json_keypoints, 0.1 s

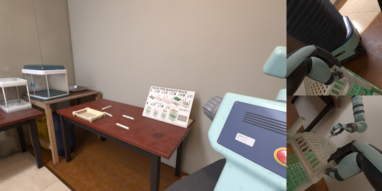R 423 -112 389, 14 38 -92, 36 84 40, 10, tips 13 26 104, 20 49 105, 4 49 105. L 503 165 396, -11 -1 -99, 92 37 -10, 8, tips 13 -28 104, 21 -48 105, 4 -50 105. Base. Camera -461 -132 1109, 50 83 -24, 86 -51 2
{"right": {"points": [406.0, -157.3, 498.9, 417.1, -124.5, 383.1, 427.9, -99.1, 395.2], "thumb": [12.8, 26.3, 104.0], "index": [20.1, 49.5, 105.3], "middle": [4.4, 48.7, 104.9]}, "left": {"points": [515.6, 166.1, 515.3, 515.9, 169.9, 394.5, 489.9, 159.6, 397.4], "thumb": [12.9, -28.4, 103.7], "index": [20.8, -48.0, 105.0], "middle": [4.5, -50.5, 105.4]}, "base": [0.0, 0.0, 0.000]}

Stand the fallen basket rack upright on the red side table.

{"right": {"points": [410.5, -159.2, 529.4, 422.4, -121.7, 415.6, 429.1, -104.7, 423.6], "thumb": [15.9, 47.3, 96.0], "index": [17.7, 37.5, 100.4], "middle": [4.3, 38.0, 99.1]}, "left": {"points": [513.5, 166.7, 545.5, 508.8, 169.0, 425.2, 490.6, 161.2, 427.4], "thumb": [14.2, -50.2, 94.1], "index": [18.2, -37.8, 100.8], "middle": [4.3, -38.0, 99.5]}, "base": [-0.1, 0.0, 0.000]}
